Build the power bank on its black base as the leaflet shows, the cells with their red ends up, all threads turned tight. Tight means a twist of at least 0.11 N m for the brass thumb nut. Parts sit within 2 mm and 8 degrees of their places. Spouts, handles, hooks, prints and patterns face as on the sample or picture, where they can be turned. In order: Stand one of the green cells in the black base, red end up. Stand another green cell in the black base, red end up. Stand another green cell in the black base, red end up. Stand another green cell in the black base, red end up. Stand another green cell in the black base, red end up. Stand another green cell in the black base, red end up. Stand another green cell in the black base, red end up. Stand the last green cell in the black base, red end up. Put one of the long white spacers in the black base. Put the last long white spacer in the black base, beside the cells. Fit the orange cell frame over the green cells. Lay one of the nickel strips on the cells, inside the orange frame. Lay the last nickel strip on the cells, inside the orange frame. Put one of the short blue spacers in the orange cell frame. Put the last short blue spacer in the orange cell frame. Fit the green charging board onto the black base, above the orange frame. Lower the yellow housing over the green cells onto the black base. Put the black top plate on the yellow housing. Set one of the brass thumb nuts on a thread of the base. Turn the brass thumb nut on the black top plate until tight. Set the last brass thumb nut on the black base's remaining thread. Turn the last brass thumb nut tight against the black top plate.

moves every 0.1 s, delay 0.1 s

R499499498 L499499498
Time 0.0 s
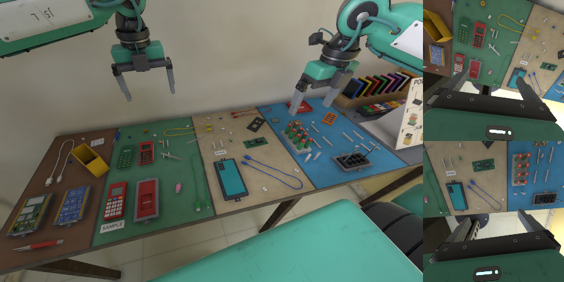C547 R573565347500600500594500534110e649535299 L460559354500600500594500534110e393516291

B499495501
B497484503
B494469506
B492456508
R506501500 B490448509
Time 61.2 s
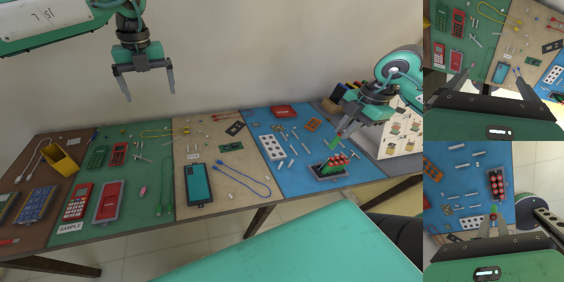C547 R609589343499600501520501402017e659563271 L459559354500600500594501534110e392516291

R505539496e502496484
R500541499e501498491
R499539499e501499494
R499529499e500499498
R499519498
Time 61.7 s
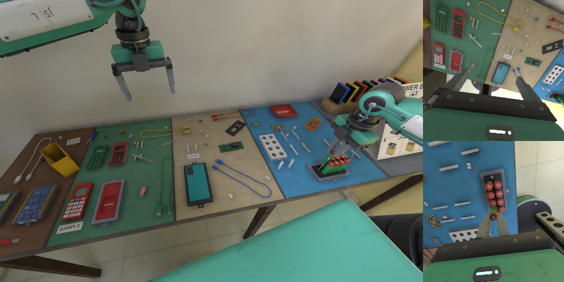C547 R612610342500600500520500402017e660562262 L459559354500600500594500534110e392516291

R499508499
hold
hold
hold
R499501499501500501500
R499505499
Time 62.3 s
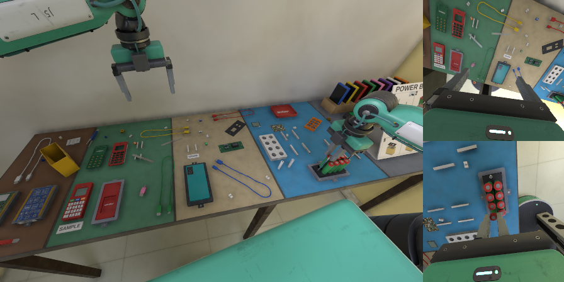C547 R612614342499600501520501402017e660563261 L459559354500600500594500534110e392516291

R499506499
R499504499
R499502499
hold
hold
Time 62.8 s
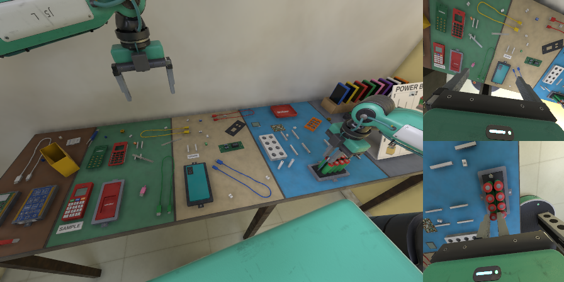C547 R612617342499600501520502402017e660562261 L459559354500600500594501534110e392516291

hold
R500498499501500500510
R500498499501500500508
hold
hold
R499493498
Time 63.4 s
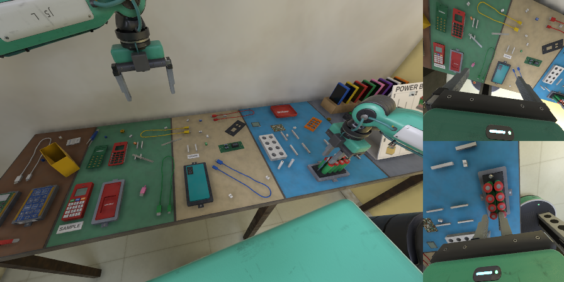C547 R612617342499600502520502402025e660562260 L459559354500600500594500534110e392516291

R499482498
R492475499500500500495
R479474500
R465484502499500499500e498496530
R454498502
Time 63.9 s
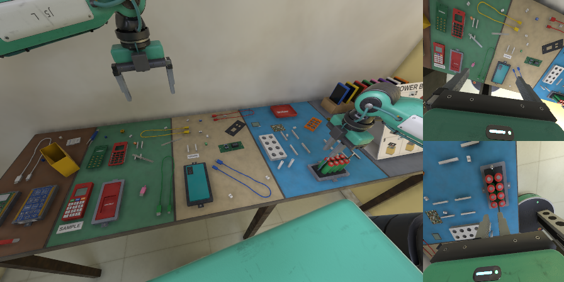C547 R606607342499600502520502402020e660562263 L459559354500600500594501534110e392516291

R448508503
R446512502
R449513502499500500500
R454516501
R467518500
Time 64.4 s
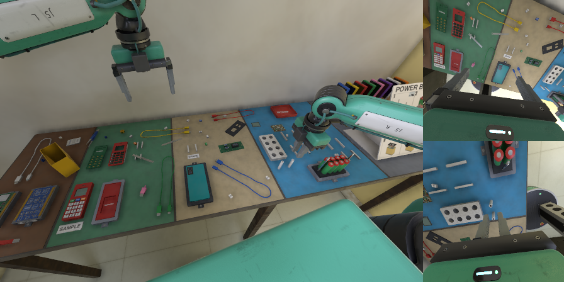C547 R579613344500600500520500402020e656556287 L460559354500600500594501534110e393516291

R484517500
R496512499
R500505498
hold
hold
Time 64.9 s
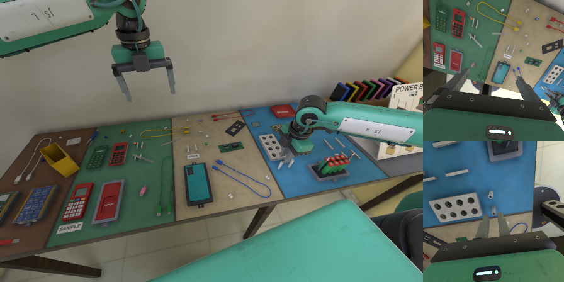C547 R573620344500600500520500402020e652554296 L460559353500600500594501534110e393516291

hold
R501506499
R502513499
R502515499
R501514499
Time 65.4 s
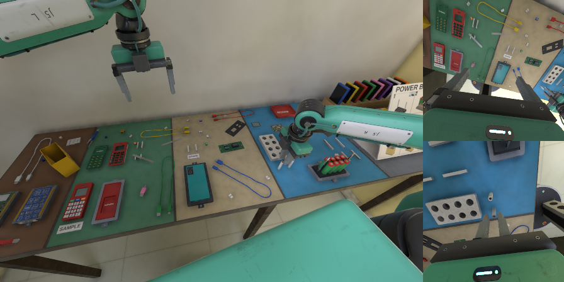C547 R573624344499600500520500402020e652554296 L460559354500600500594500534110e393516291

R499511498
R499507499
hold
hold
R500499498500500500480
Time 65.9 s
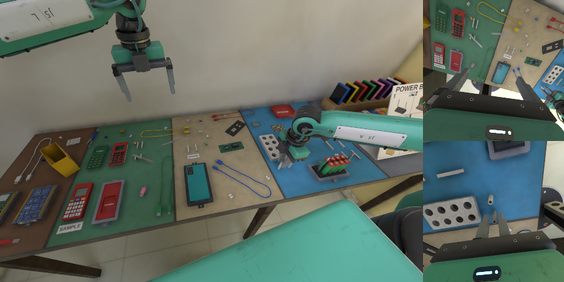C547 R574628344500600500520500402020e652555296 L460559354500600500594501534110e393516290

hold
hold
R499499499
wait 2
R499489499
R500479499
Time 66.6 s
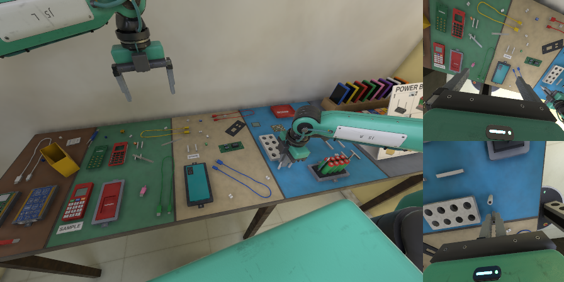C547 R574628344500600500520500402009e652555296 L460559354500600500594501534110e393516291

R501468499
R504461499
R517462498
R532468498
R543476498e511511464
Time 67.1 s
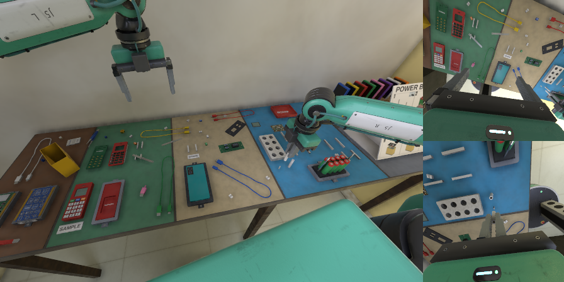C547 R577612344499600500520501402009e654554291 L460559353500600500594500534110e393516290

R548482498e510516462
R549485498
R549485499
R549486498
R549485498
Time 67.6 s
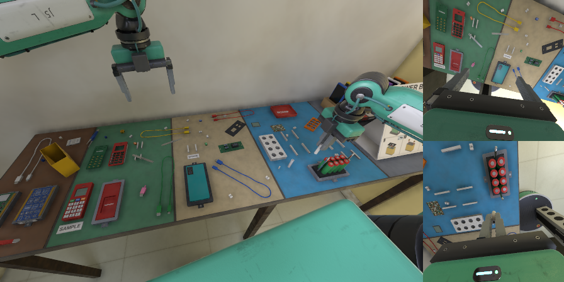C547 R602602344499600500520500402009e659561271 L459559354500600500594501534110e392516291

R549484498
R548485499
R544492499e502491482
R537499499e502487484
R522507498e501494489
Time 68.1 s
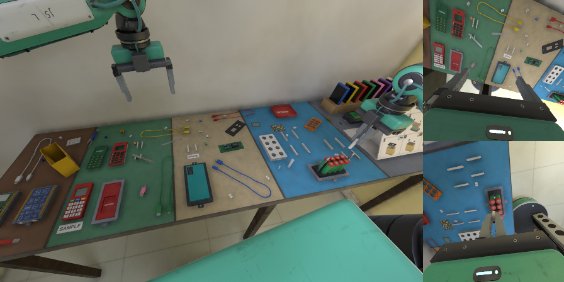C547 R628596344499600500520500402009e660562258 L459559354500600500594501534110e392516291

R507511499501500499500
R500508500
hold
hold
hold
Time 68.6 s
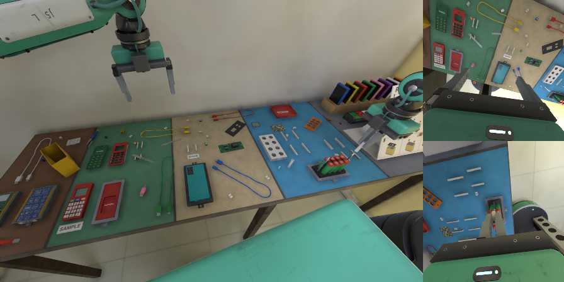C547 R634600344500600501520501402009e661561255 L459559354500600500594501534110e392516291

R499503498
R499507498
R499507498
R499505499
R500506499
R500507499
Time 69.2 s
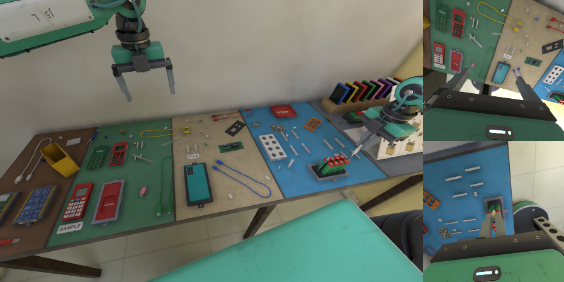C547 R634603343500600501520501402009e661561254 L459559354500600500594501534110e392516291

R500505499
R500501499
R499500499
R498499499
R499499499
